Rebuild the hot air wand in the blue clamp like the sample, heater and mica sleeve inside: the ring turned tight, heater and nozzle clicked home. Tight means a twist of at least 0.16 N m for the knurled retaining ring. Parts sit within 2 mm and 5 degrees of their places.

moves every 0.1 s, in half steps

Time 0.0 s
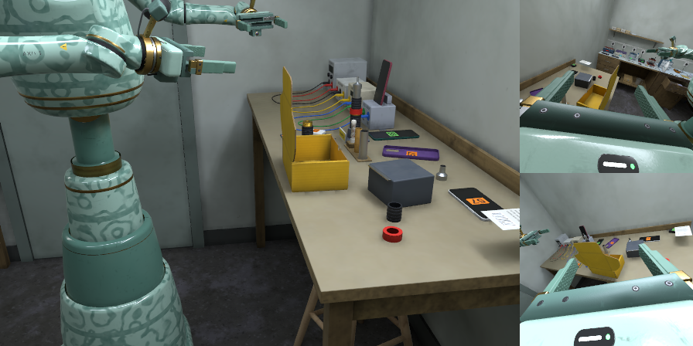C523 R479540483581516556555513417110e363525440 L507540619536507407407503465110e417526653

R500500500500500500497 L500500500500500500496
R500512490500502508500 L498504500498500506500
R502530476502502520495e511486474 L494514500494498516492
R507554460503506534500e516492476 L490526502489496530500
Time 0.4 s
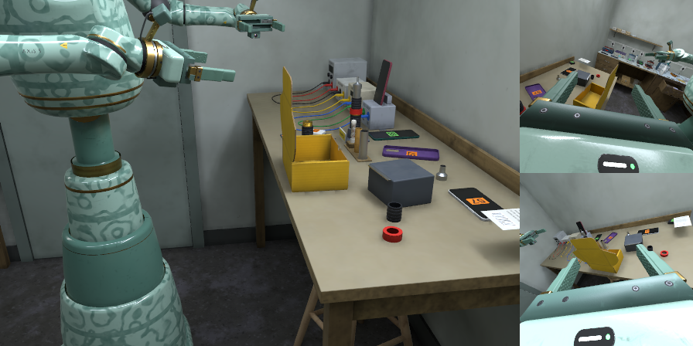C523 R479544481580521556553518417102e364523437 L506542619536507407407497464098e417527653

R509578444505510548494e527494471 L486534502489494542491
R509588434505514556500e535490461 L486542504497488552500
R507590430503518558495e543492459 L488550506511480558492
R505590430499522558500 L488552508521472558500
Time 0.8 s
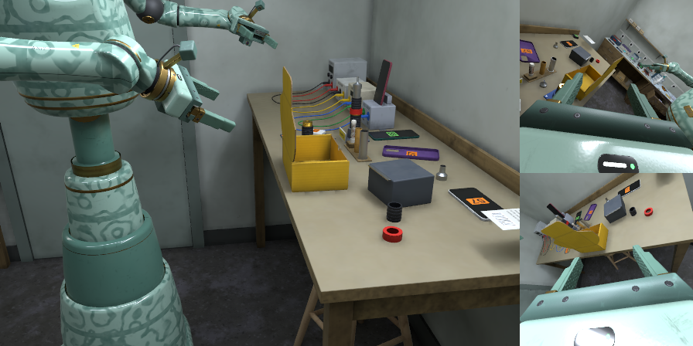C523 R481565466569554548529540413091e372522429 L503553620541525412422459452081e411528656

R505590430499524556494 L486552510523468558492
R505588428497528554500 L486548512521462556500
R505588428495530554495 L486550512521458554492
R505586428493532552500 L486550512521456552500
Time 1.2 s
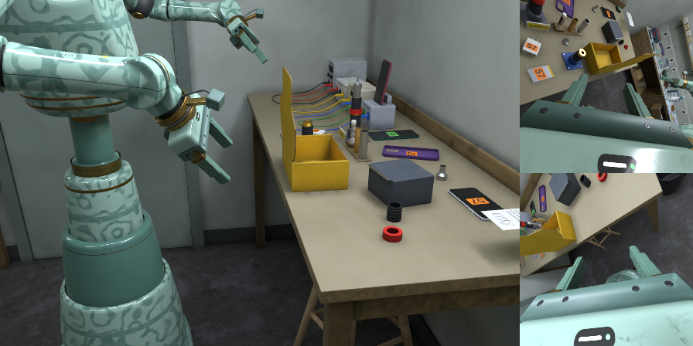C523 R482585450549580534492543410080e384523423 L500564622546557432462444427065e403524662

R503586430491532550494 L486548512519452550492
R503584428487534548500 L484548512523454540500
R504582426485536546495 L484548514531460531491
R502580426483538544500 L484546514538470523500
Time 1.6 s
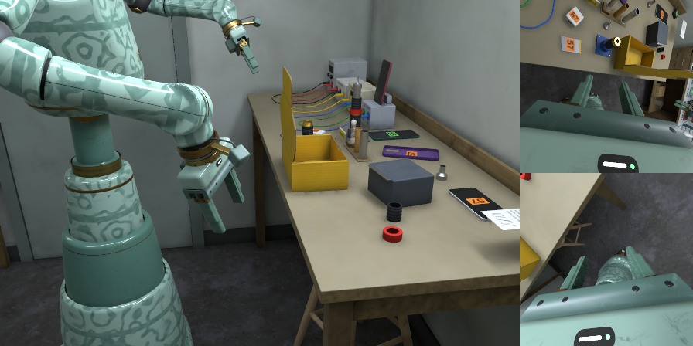C523 R483605435524596517455526414069e402525419 L496575625545581462503456410048e402520665

R502578426479540544497 L482544516542478519492
R501566436479534536500 L482544516544480517500
R501548452483526526500 L484544516544482515496
R499530472490516516500 L486536516538486513500
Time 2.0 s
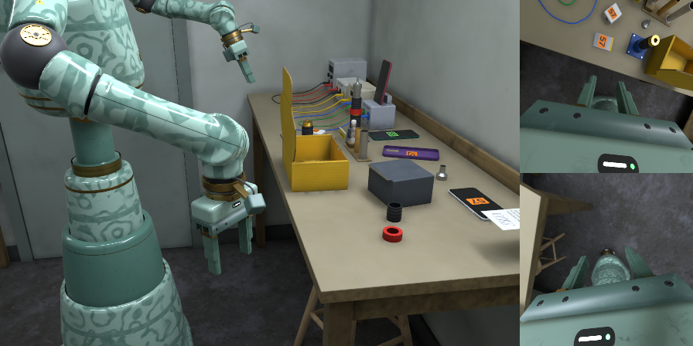C523 R484618422501600501433502426066e418529422 L493585628537593496520488403036e407520663

L488524512530488511500
R498500500498500500500 L492514508520492506500
R500498502
L498500500
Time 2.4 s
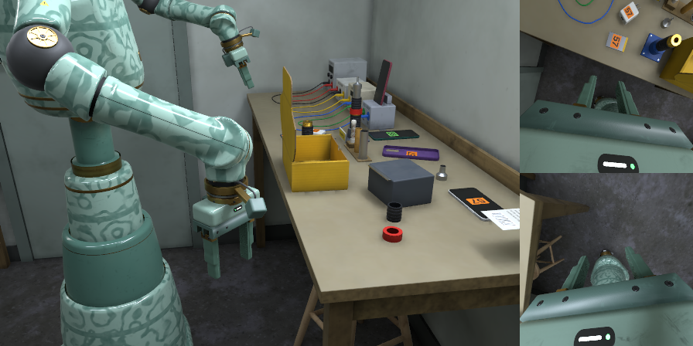C523 R484619422500600500432500427066e420530423 L492588630534594509525500403036e412521661

hold
hold
B501500499
B504501495
B509502490
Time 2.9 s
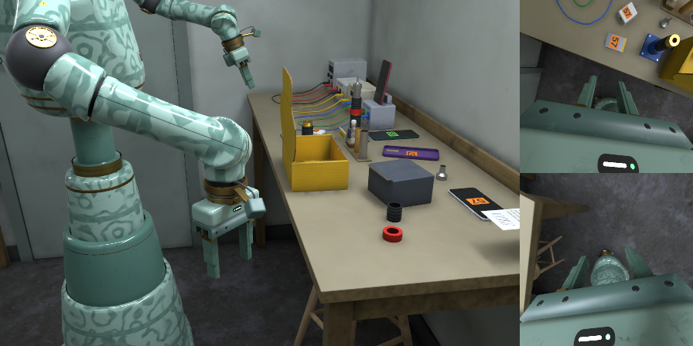C523 R484619421500600500431500427066e420530423 L493587629534594508524500403036e413521661

B513503484
B516503480
B520504476
B523504472
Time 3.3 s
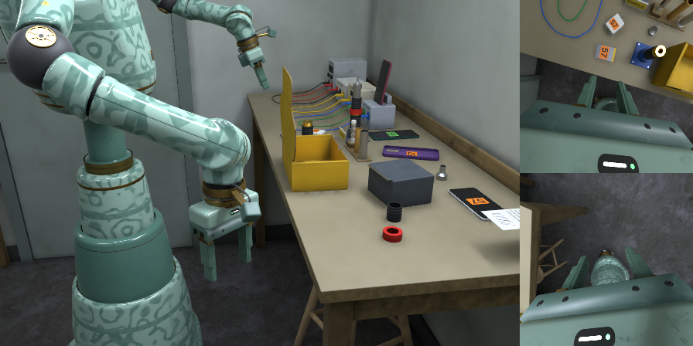C523 R483619419500600500427500432066e420530424 L506587625534594506517500401036e427521662

R500500500 B526504468
B528505466
B530506464
B531506463
